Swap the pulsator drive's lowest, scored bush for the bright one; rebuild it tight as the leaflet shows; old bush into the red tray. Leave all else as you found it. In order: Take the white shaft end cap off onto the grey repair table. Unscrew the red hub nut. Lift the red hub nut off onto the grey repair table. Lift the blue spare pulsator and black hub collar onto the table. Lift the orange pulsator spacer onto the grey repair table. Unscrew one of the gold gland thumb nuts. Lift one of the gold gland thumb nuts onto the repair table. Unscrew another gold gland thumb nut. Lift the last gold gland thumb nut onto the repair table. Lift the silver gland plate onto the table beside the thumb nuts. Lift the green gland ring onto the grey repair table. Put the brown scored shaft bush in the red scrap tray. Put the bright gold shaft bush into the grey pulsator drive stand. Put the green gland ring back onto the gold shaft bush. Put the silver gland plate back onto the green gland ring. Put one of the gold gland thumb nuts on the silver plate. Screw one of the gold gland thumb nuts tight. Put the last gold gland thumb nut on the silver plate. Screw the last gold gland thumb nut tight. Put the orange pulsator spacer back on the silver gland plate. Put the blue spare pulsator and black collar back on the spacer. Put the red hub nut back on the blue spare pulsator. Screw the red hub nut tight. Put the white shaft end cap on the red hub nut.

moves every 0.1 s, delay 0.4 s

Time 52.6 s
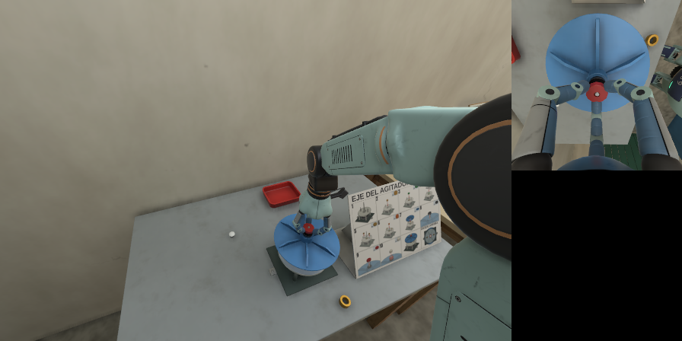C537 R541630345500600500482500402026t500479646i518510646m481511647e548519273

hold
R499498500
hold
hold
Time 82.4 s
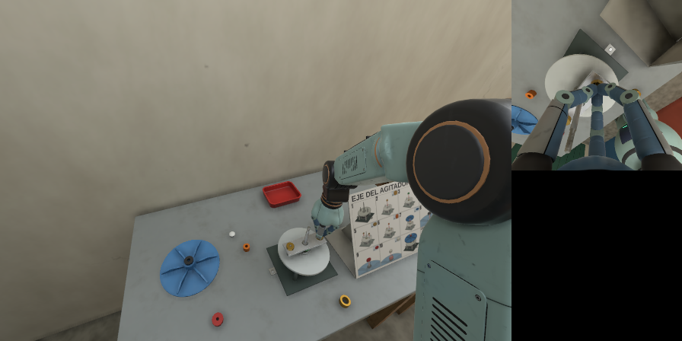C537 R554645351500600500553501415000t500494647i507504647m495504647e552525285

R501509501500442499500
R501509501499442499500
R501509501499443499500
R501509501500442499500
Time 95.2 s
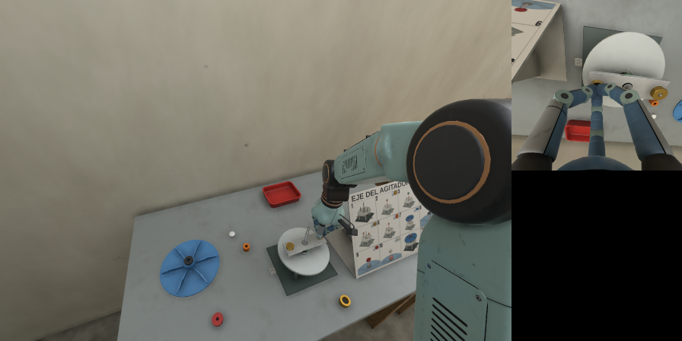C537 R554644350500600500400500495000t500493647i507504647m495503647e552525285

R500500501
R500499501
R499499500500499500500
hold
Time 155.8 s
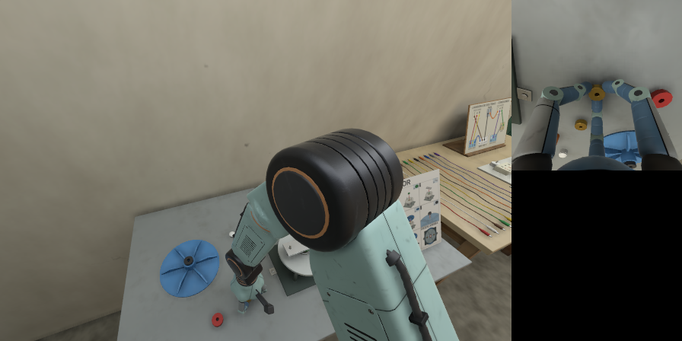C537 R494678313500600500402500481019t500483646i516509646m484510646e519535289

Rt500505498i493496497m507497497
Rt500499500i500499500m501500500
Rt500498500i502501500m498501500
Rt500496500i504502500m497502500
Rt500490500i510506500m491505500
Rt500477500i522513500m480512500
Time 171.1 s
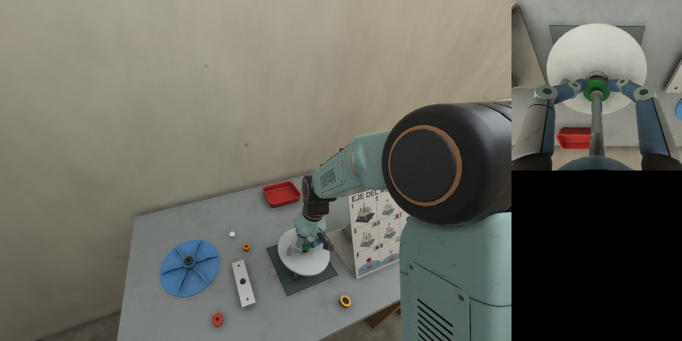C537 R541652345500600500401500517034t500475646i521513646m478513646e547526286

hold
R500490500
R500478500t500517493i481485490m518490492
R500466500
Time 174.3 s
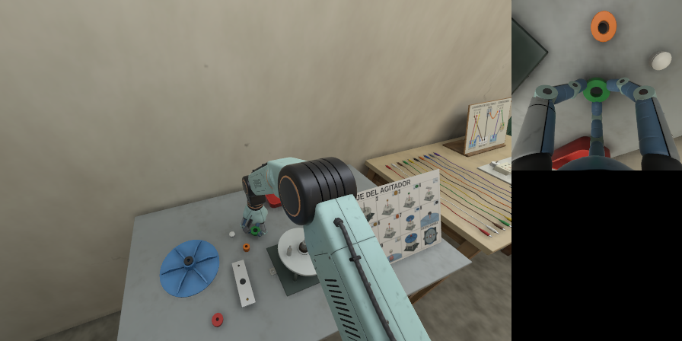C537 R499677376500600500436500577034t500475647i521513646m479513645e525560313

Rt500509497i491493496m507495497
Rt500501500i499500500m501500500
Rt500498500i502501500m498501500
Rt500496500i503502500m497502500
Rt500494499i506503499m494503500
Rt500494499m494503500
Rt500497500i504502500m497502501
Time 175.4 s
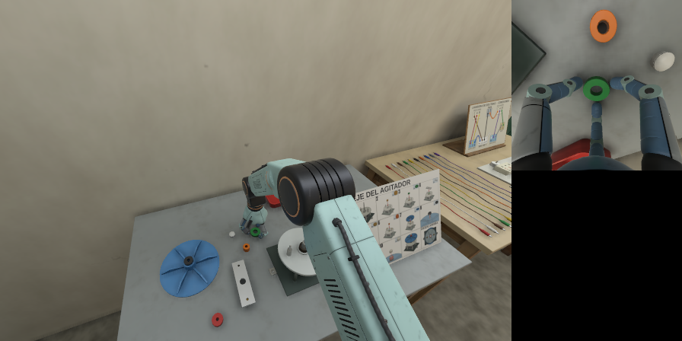C537 R499678376500600500436500577049t500467646i528516646m472516646e525560314

R501487499
R504479497m499500500
R509474493
R511474491
R510479491
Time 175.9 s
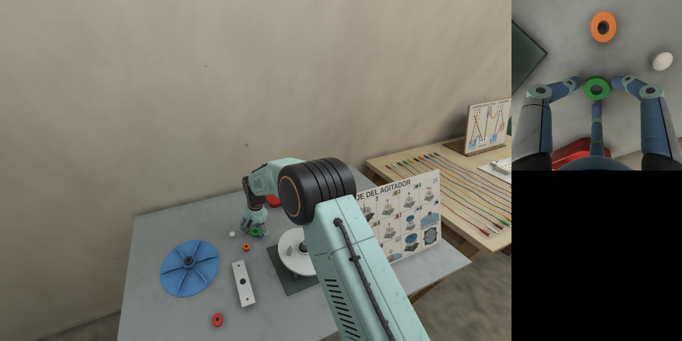C537 R499676376500600500436500577050t500467647i529517647m472517647e525560313

R507487494
R503494497
hold
hold
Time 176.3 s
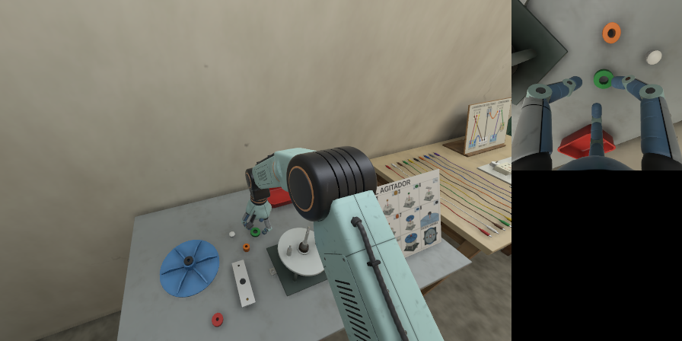C537 R503666373500600500436500577051t500467647i529517647m471517647e528551309

hold
Rt500498501i502501501m498501501
Rt500486503i512507503m488507503
Rt500469503i527516503m473516503
Rt500461500i536521500m464521500
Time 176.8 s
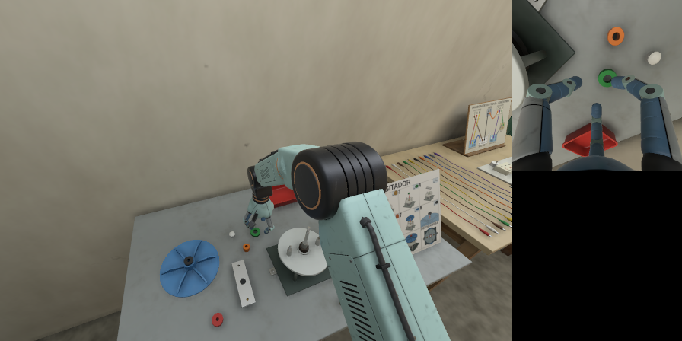C537 R504663372500600500436500577051t500467647i529517647m471517647e529548307

Rt500467497i530518497m470518497
Rt500481496i518510496m482510496
Rm493504497
Rt500497499
hold
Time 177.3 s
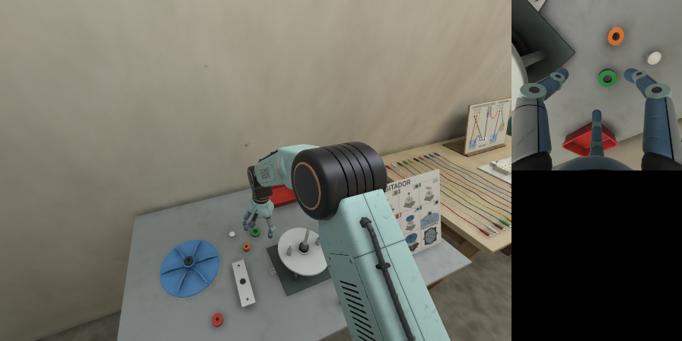C537 R504663372500600500436500577108t500437650i553531651m447531651e529548307

hold
R500490500t500513500i490494500m510494500
R500479500
R501467499501501500500t500511499i491495499m509494499
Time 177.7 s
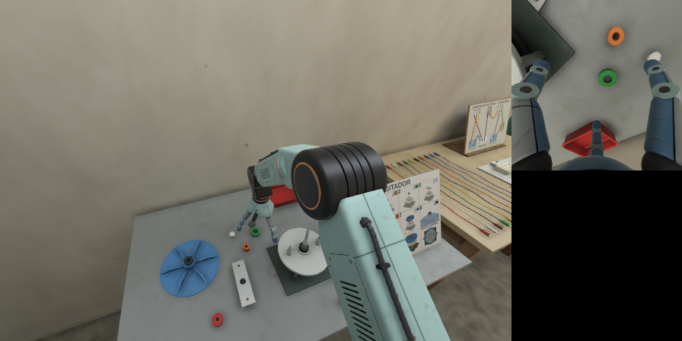C537 R504663372500600500436500577142t500419647i571541647m430541647e529548307

R505460496502504499500t500506499i492495499m509495499
R513460487505513498500t500505500i491495500m510494500
R522464479508523497500t500505500i490494500m511494500
R529470473510530497500t500506500i490494500m511494500
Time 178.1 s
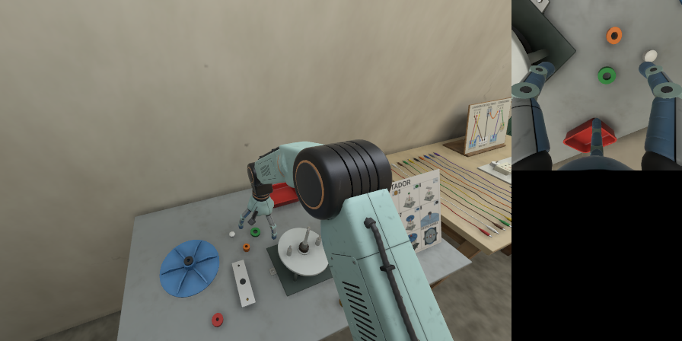C537 R504659372500600500436500577128t500428647i563536648m437536647e530546305

R533475471512533497500t500507500i490495500m510494500
R533477470514534499500t500508500i490494500m511494499
R532477470515534500500t500508500i490494497m510494495
R532478470515533501500t500509500i490494493m510494491
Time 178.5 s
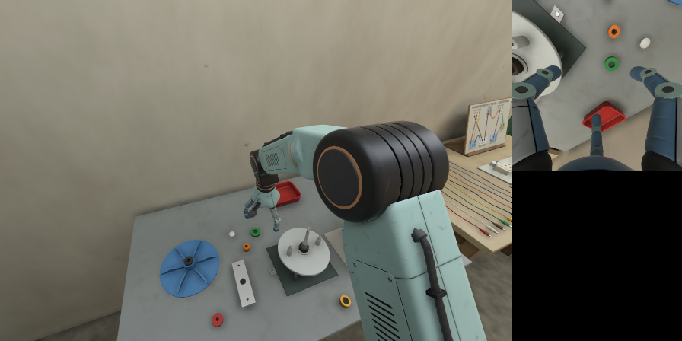C537 R510642367503600507452495587107t500436647i552530647m449530647e534533294

R531480472515531502500t500509500i490494489m512493487
R526483476514526503500t500510498i489494489m511494491
R521486481511521503500t500512493i490494493m510494495
R515490486508515503500t500512490i490495497m509495499
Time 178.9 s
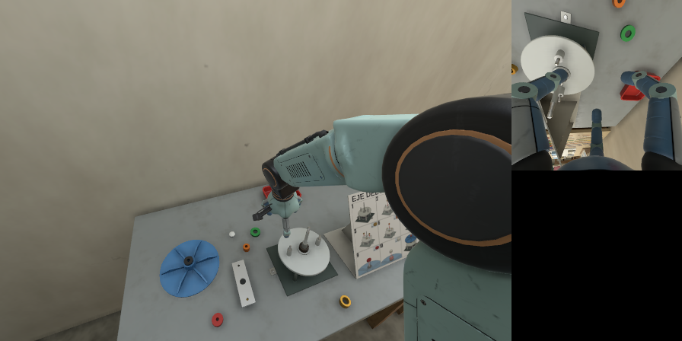C537 R524632355513596524499476597081t500445646i540523646m462522645e542520274

R509494492505509502500t500512489i492496499m509494500
R504497496502505500500t500510492m505497499
R502499499t500508496i495497499m504498499
R500500500500500500500t500506499i495497500
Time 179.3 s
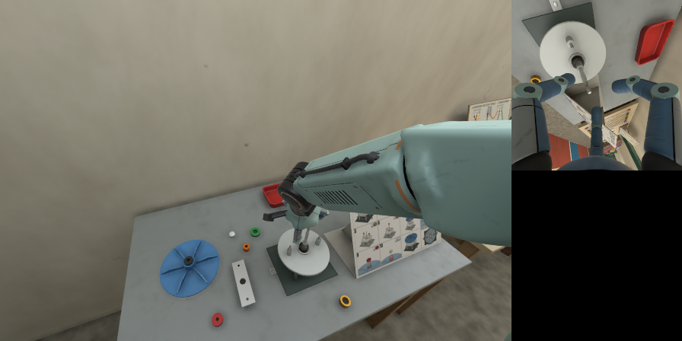C537 R536624345521591537537458583051t500458644i527515634m475514633e548514257

Rt500505500m502499500
R500500500t500504500
Rt500506500
Rt500505500
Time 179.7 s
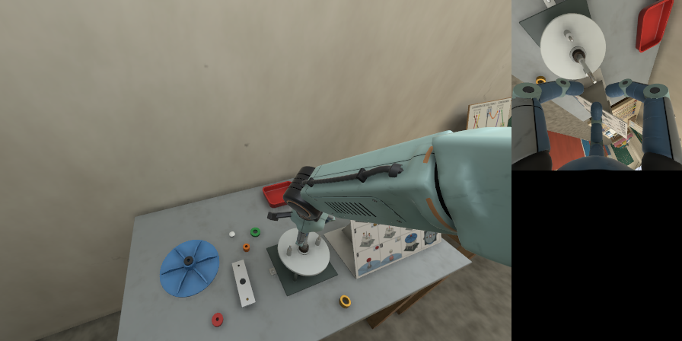C537 R539622342523589539545455577030t500472633i519511633m483510632e549513253

Rt500501499i498499498m502499499
Rt500504497i493496495m507496496
Rt500502500i501500500m499500500
Rm498501501
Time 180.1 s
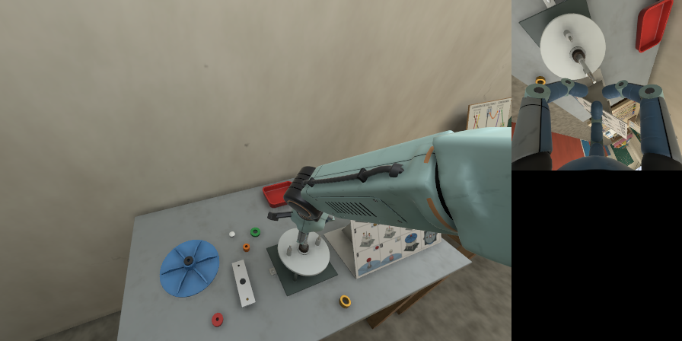C537 R539622342522589539545455577022t500478633i515509633m485509632e549513253

hold
hold
Ri500500504m500500504
Ri503502505m497502505
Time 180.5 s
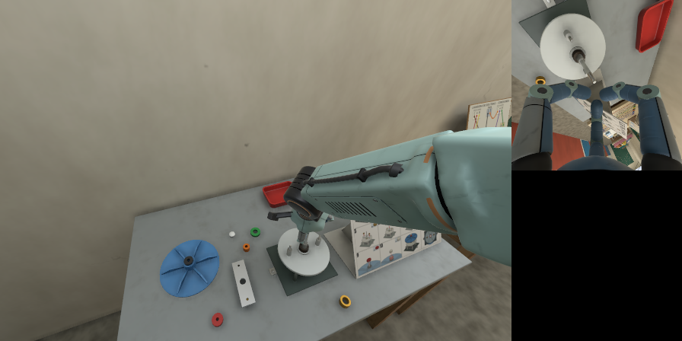C537 R539622342522589539545455577013t500483631i511507630m489507630e549513253

Ri503502505m496502505
Ri505503505m495503505
Ri505503504m495503504
Ri505503504m496503504
Ri504503504m496503504
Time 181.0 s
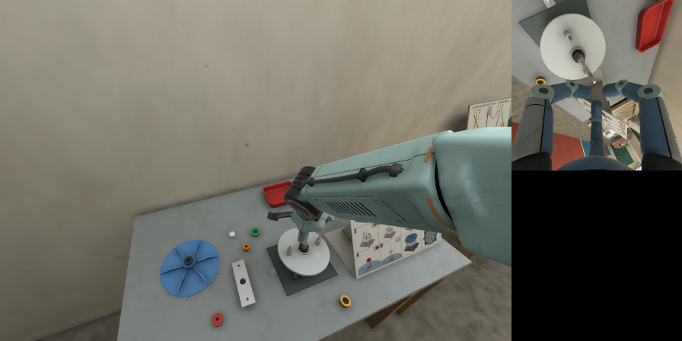C537 R539622342522589539545455577021t500483632i517509636m484509636e549513253

Ri504502504m496502504
Ri504502504m496502504
Ri503502503m496502503
hold
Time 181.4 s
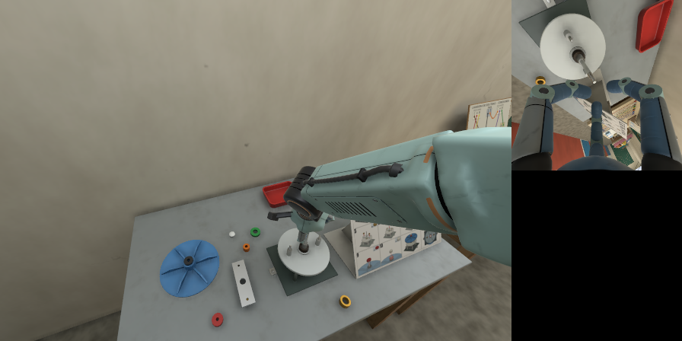C537 R539622342522589539545455577029t500483632i522513642m478513641e549513253

Rt500499500
R500502500
R500510500
R500520500
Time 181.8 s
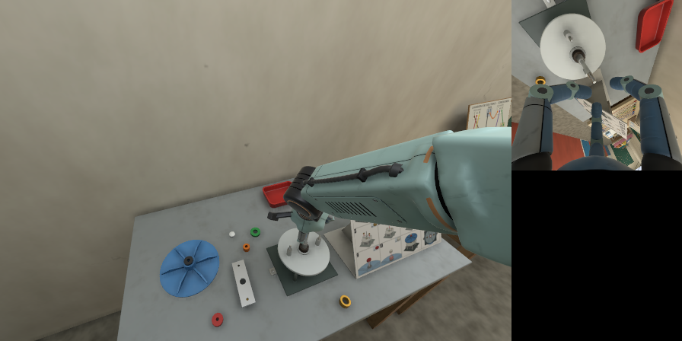C537 R539622342522589539545455577037t500483633i527516646m473516646e549513253

R500531501
R500541500
R499546500
R499546500
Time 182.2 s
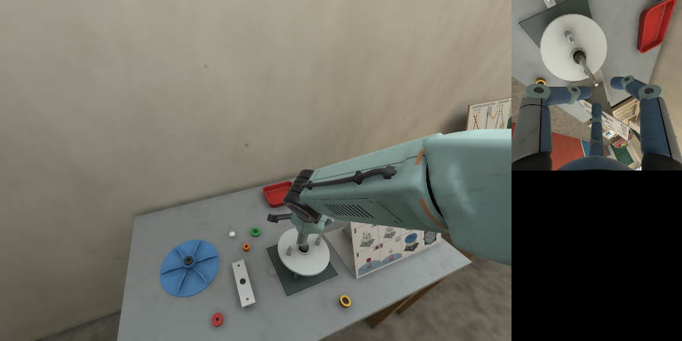C537 R539625342523589539545455577038t500482633i527516647m473516646e549513255

R499540500
R500531500
R500522499
R500513500
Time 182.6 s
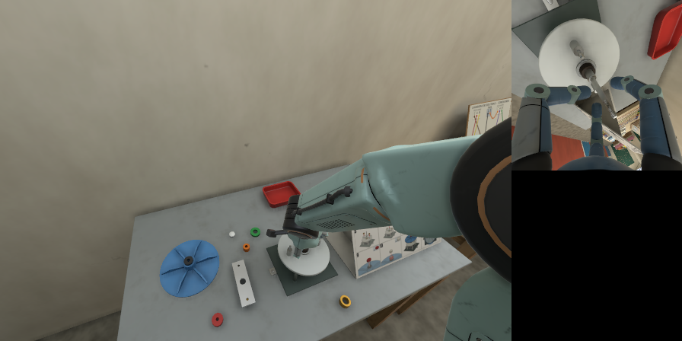C537 R539643342523589539545455577038t500482633i527516647m472516646e544517266

R500506500
hold
R500500500
hold
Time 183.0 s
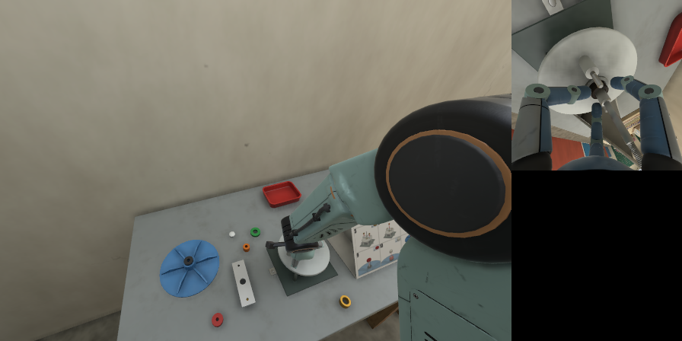C537 R539655342523589539545455577038t500482633i527516647m472516646e540522278

hold
R501501500
R502501499
hold
hold
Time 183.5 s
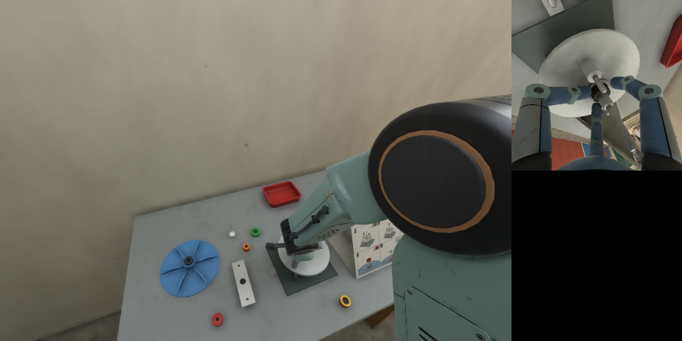C537 R539656342523589539545455577038t500482633i527516647m472516646e540523280

hold
Ri493496502m507496502
hold
Ri493496502m507496502
Ri492495501m507496501
Rm507496501
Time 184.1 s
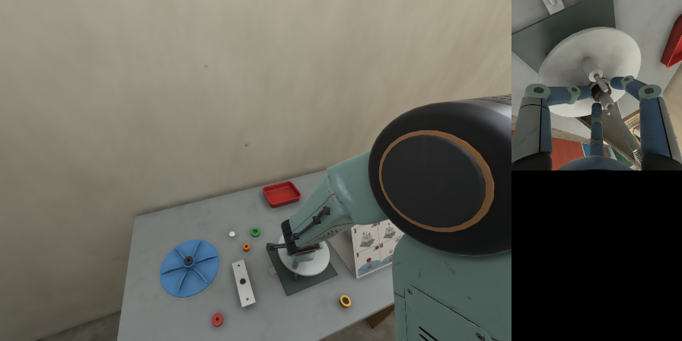C537 R539656342523589539545455577038t500482633i527516647m472516646e540523280

Ri492495501m508496501
Ri490494499m509497501
Rm511497499
Ri490496497
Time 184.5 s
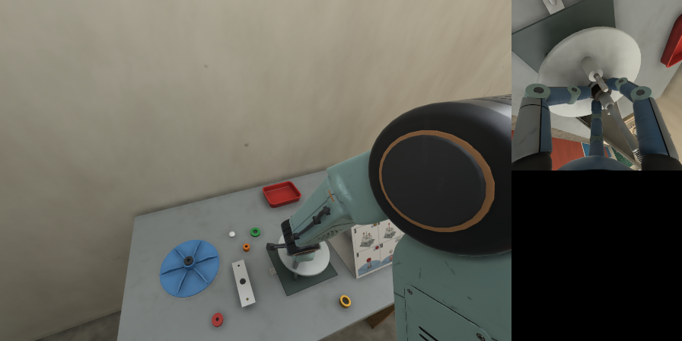C537 R539656342523589539545455577030t500482633i522513650m477513650e540523280

Ri490497497m512497497
hold
hold
hold
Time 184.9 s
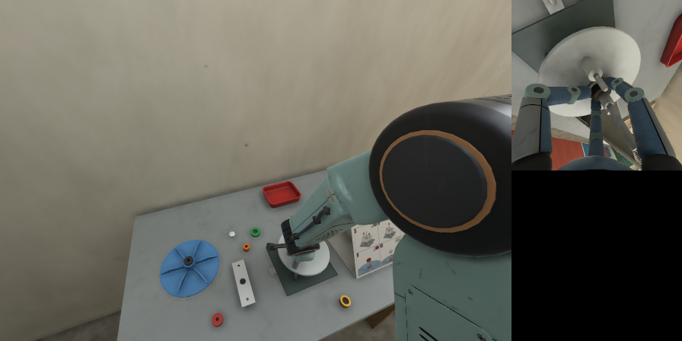C537 R539656342523589539545454577027t500482633i521510652m478511653e540523280

hold
R499499500
R499497500
R500493500
R500487500
R500478500
R500469499
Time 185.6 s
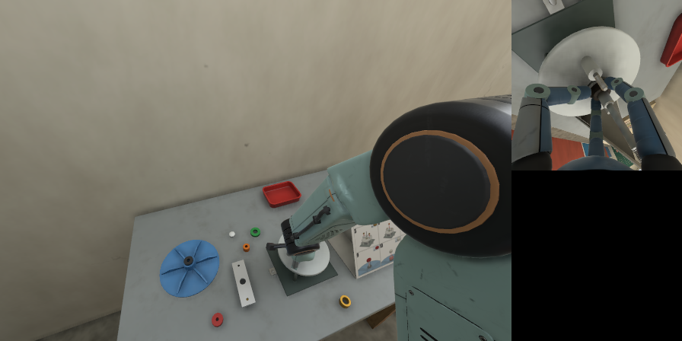C537 R539656342523589539545455577027t500482633i520509652m478511653e540523279

R500460499
R500455500
R500456500
R500460500
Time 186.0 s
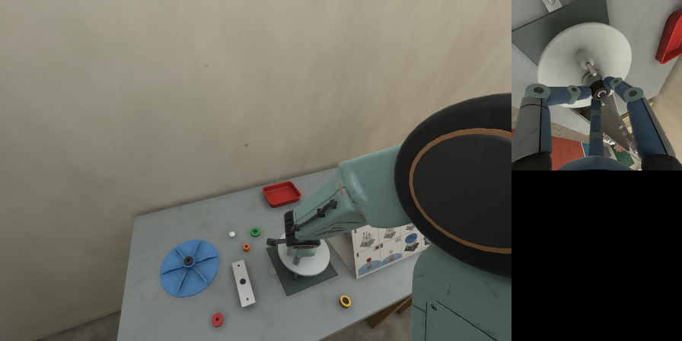C537 R539648342523589539545455577027t500482633i520508652m478511653e542520275

R500469499
R500478500
R500489500
hold
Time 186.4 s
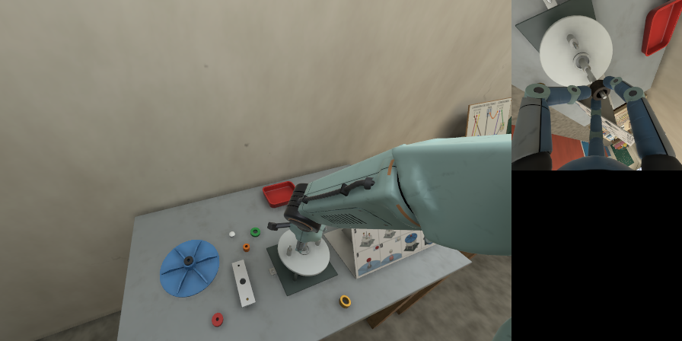C537 R539630342522589540545455577027t500482633i521508652m479511653e547514260

hold
hold
R500498507
R499497516500499500500
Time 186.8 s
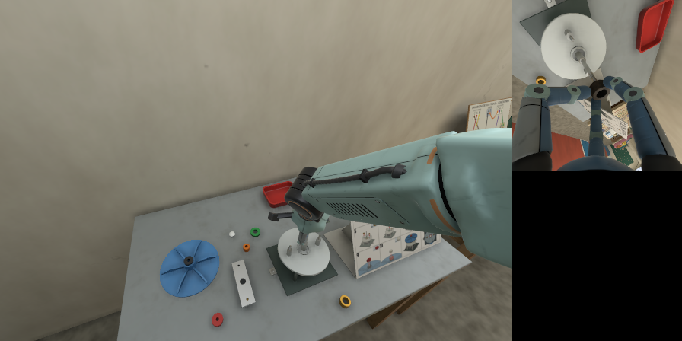C537 R539622342522589539545455577027t500482633i521508652m479511653e549513253

R497504527
R496512537500498500500
R495518543500497500500
R495520545501497500500
R495520546501497500500
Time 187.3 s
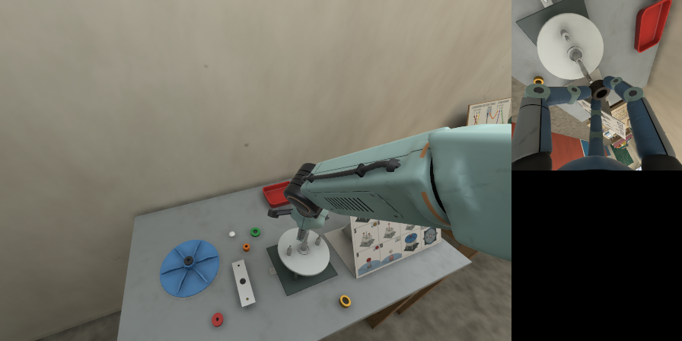C537 R539621345522589539544455577027t500482633i521508652m479511653e549513255

R495520546
R494521546501497500500
R494521547501497500500
R495520547501497500500
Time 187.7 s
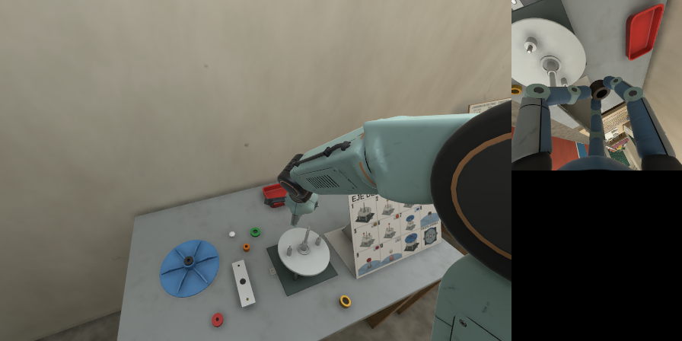C537 R537628363521589540542455579027t500482633i521508652m479511653e544519272

R495520547501497500500
R495520547501497500500
R495520547501497500500
R495520546501497500500
